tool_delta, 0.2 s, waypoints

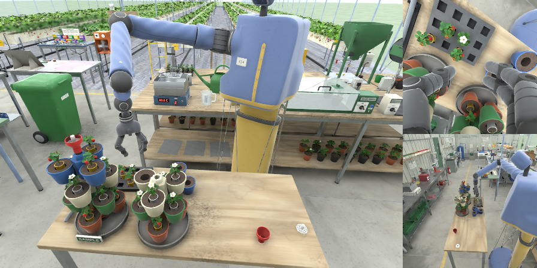R -339 654 852, 0 100 0, 92 0 40, 52, tips 0 -38 177, 15 37 178, -15 36 178. Base. Camera 895, 0 54 84, 100 -1 0

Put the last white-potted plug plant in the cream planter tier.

R524488531500500481501t500500500i500500500m500500500 B500500500
